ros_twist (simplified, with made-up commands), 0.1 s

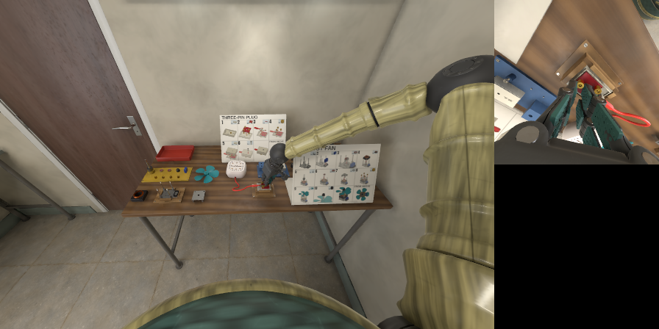R 730 -165 72, 27 12 -96, -42 91 0, 11. Camera 134 -8 709, 75 -7 -66, -9 -100 0

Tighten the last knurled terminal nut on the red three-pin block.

twist: {linear: {x: 0.007, y: -0.028, z: 0.000}, angular: {x: -0.01, y: 0.00, z: -1.61}}
gripper: {position: 0.000}
